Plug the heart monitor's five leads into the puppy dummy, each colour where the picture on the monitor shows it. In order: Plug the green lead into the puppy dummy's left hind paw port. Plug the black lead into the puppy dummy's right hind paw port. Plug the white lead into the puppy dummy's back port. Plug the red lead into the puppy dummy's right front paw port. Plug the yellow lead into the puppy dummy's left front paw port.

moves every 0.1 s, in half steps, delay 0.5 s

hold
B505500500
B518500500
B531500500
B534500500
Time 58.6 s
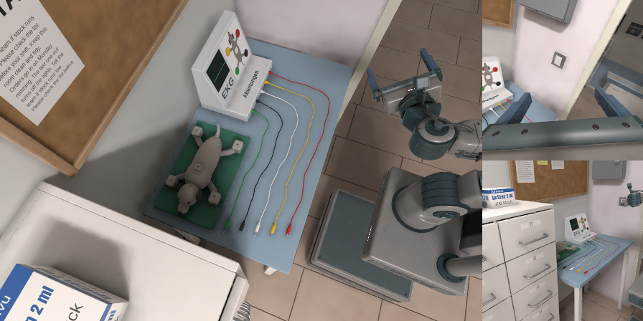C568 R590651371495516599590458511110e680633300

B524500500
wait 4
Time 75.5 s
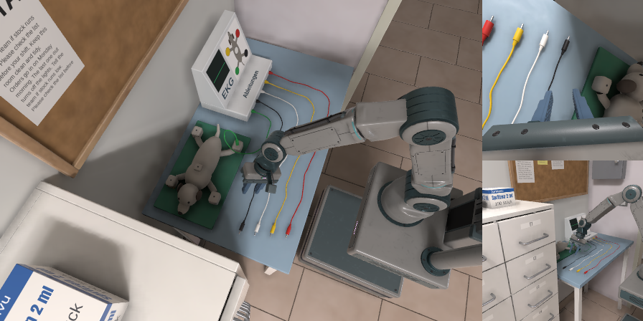C568 R500742314469590470407465492034e589636322

R489518464462520486500
R493514471470516490500
R496512482477510492500
R497510489483506493500
R497506495490504497500
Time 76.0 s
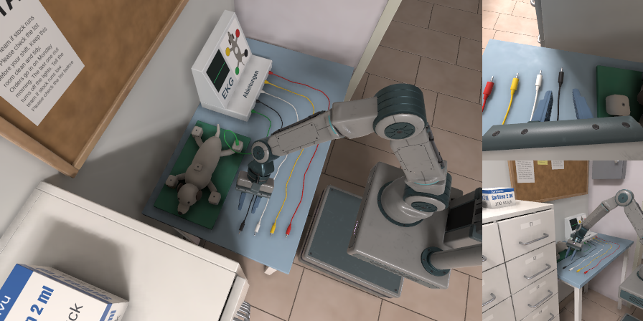C568 R497746299474575439404487524034e578644331

hold
hold
hold
hold
R498508493e494504492
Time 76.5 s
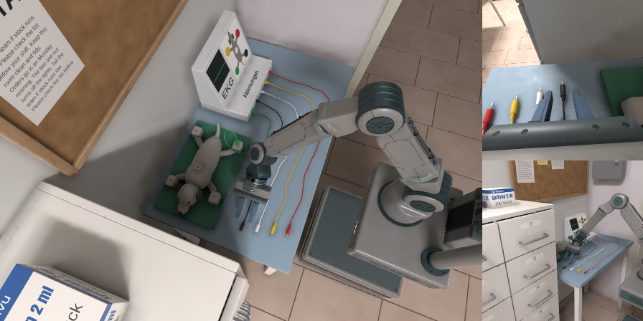C568 R495749294473564428406499534034e574649336

R495516486
R493524480
R493524481500502500500
R494524484
R495520486
R498516493
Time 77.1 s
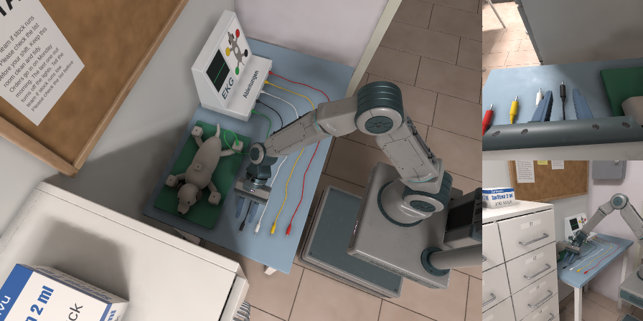C568 R495749294472563428406499535034e573650336

R499510498
hold
R500504500
R500504500500500500466
hold
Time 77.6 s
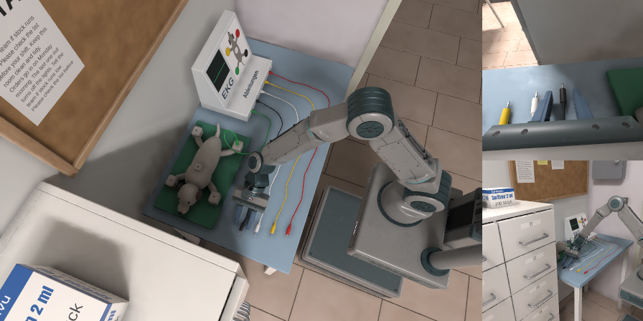C568 R493755289472563428406499535034e569653335

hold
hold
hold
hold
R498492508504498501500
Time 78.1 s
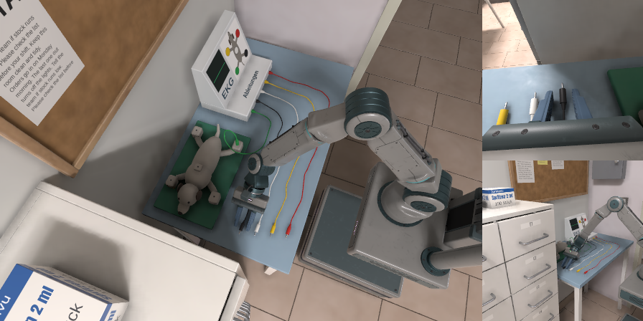C568 R493756289472563428406499535017e568654336

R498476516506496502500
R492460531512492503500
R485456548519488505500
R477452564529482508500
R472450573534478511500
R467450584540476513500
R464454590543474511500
